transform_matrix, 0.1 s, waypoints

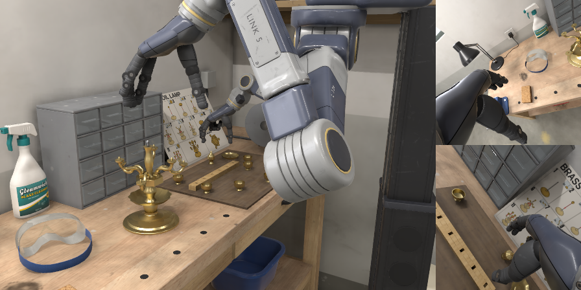R 477 -436 123, 2 1 -100, 98 17 2, 83, tips 15 -2 124, 23 96 125, 7 96 125, -10 40 66, -21 39 59. L 322 373 414, 0 0 -100, -100 0 0, 96, tips 15 12 123, 21 -106 124, 4 -106 125, -13 -107 122, -28 -104 102. Base. Camera 47 1016 536, 27 -92 -28, -96 -28 0
right matrix: -0.173 0.985 0.015 0.477 0.985 0.173 0.005 -0.436 0.003 0.016 -1.000 0.123; gripper: 0.083; thumb: 0.015 -0.002 0.124; index: 0.023 0.096 0.125; middle: 0.007 0.096 0.125; ring: -0.010 0.040 0.066; little: -0.021 0.039 0.059
left matrix: 0.000 -1.000 -0.002 0.322 -1.000 0.000 -0.003 0.373 0.003 0.002 -1.000 0.414; gripper: 0.096; thumb: 0.015 0.012 0.123; index: 0.021 -0.106 0.124; middle: 0.004 -0.106 0.125; ring: -0.013 -0.107 0.122; little: -0.028 -0.104 0.102
base: 0.000 0.000 0.000

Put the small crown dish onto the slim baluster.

right matrix: -0.188 0.982 0.001 0.470 0.981 0.187 -0.054 -0.494 -0.054 -0.009 -0.999 0.100; gripper: 0.082; middle: 0.007 0.095 0.125; little: -0.021 0.039 0.058
left matrix: 0.000 -1.000 -0.002 0.322 -1.000 0.000 -0.002 0.373 0.002 0.002 -1.000 0.413
